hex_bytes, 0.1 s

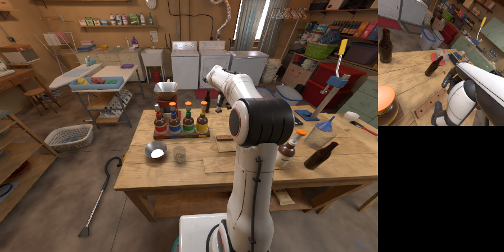R 239 485 700, -1 100 -1, 86 1 51, 30, tips 23 31 156, 23 102 159, 9 62 105, -14 57 93, -31 55 84. Base. Camera 748, 0 66 75, 100 0 0

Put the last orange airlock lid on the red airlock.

7378D98797F9806820C70800800800800800800800800800800800800800800800800800800
